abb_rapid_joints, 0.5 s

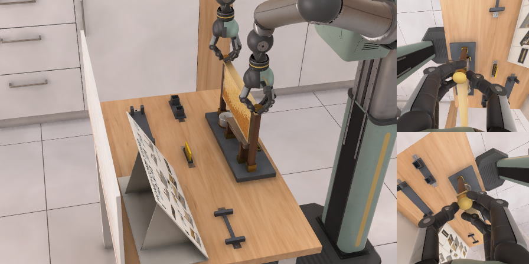R joints 116 49 -120 132 -71 9 11, 390 -221 285, -5 2 -100, -93 37 6, 22, tips 0 -15 144, 23 16 146, 0 24 147, -23 2 142. L joints 119 25 -123 128 -59 12 0, 390 113 282, -6 0 -100, 99 -12 -6, 21, tips 0 15 143, 23 -2 142, 0 -24 147, -23 -16 147. Torso joints 853. Base. Camera 986 1497 1266, -23 -78 -59, -97 26 3
T_ROB_R: MoveAbsJ [115.8,48.8,-120.1,131.7,-70.8,8.8,11.4], vmax, fine, tool0;
T_ROB_R: g_MoveTo 21.7;
T_ROB_R: Set_thumb [0.0,-15.5,143.6];
T_ROB_R: Set_index [23.0,15.7,146.2];
T_ROB_R: Set_middle [0.0,23.9,146.8];
T_ROB_R: Set_ring [-23.0,2.2,141.8];
T_ROB_L: MoveAbsJ [119.1,25.2,-123.2,127.7,-58.5,12.3,0.3], vmax, fine, tool0;
T_ROB_L: g_MoveTo 21.2;
T_ROB_L: Set_thumb [0.0,14.8,143.4];
T_ROB_L: Set_index [23.0,-2.5,142.0];
T_ROB_L: Set_middle [0.0,-24.1,146.9];
T_ROB_L: Set_ring [-23.0,-16.3,146.7];
Set_torso [853.0];
Set_base [0.0,0.0,0.0];

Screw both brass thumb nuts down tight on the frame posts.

T_ROB_R: MoveAbsJ [114.4,52.8,-118.1,133.4,-71.3,5.9,64.0], vmax, fine, tool0;
T_ROB_R: g_MoveTo 6.8;
T_ROB_R: Set_thumb [0.0,5.2,133.6];
T_ROB_R: Set_index [23.0,0.9,140.4];
T_ROB_R: Set_middle [0.0,5.9,140.8];
T_ROB_R: Set_ring [-23.0,1.9,141.6];
T_ROB_L: MoveAbsJ [122.1,19.9,-125.9,127.4,-56.0,12.2,-55.9], vmax, fine, tool0;
T_ROB_L: g_MoveTo 6.3;
T_ROB_L: Set_thumb [0.0,-6.4,132.5];
T_ROB_L: Set_index [23.0,-2.2,141.2];
T_ROB_L: Set_middle [0.0,-6.3,140.9];
T_ROB_L: Set_ring [-23.0,-1.2,140.6];
